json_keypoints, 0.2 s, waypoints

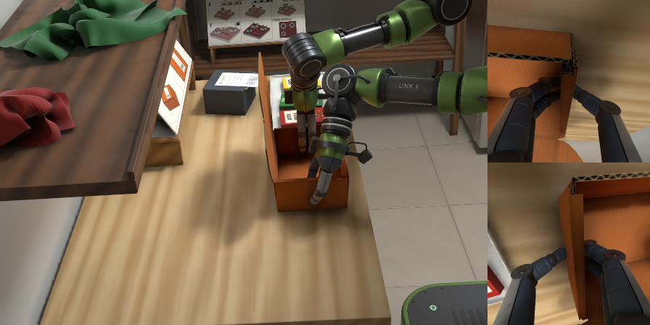R 477 -85 29, 0 20 -98, 2 98 20, 4, tips 0 -10 142, 12 11 144, -12 11 144. L 474 141 36, 31 1 -95, 1 100 2, 5, tips 0 7 145, 12 -15 146, -12 -15 146. Base. Camera 525 1422 912, 6 -85 -52, -100 -2 -8
{"right": {"points": [476.6, -109.5, 146.3, 476.7, -96.8, 26.4, 477.0, -73.7, 31.2], "thumb": [0.0, -9.9, 142.2], "index": [11.5, 10.7, 144.3], "middle": [-11.5, 10.9, 144.3]}, "left": {"points": [436.6, 139.6, 150.6, 473.7, 153.3, 36.7, 473.4, 128.8, 36.3], "thumb": [0.0, 6.7, 144.7], "index": [11.5, -15.0, 146.0], "middle": [-11.5, -14.8, 146.2]}, "base": [0.0, 0.0, 0.000]}

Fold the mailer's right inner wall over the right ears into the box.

{"right": {"points": [476.1, -110.0, 146.5, 476.2, -95.6, 27.0, 476.5, -76.0, 31.0], "thumb": [0.0, -10.9, 142.2], "index": [11.5, 11.7, 144.3], "middle": [-11.5, 11.9, 144.3]}, "left": {"points": [436.3, 138.0, 150.9, 473.5, 152.1, 36.9, 473.1, 127.0, 36.5], "thumb": [0.0, 6.6, 144.1], "index": [11.5, -15.5, 145.6], "middle": [-11.5, -15.3, 145.9]}, "base": [-0.1, -0.1, 0.000]}
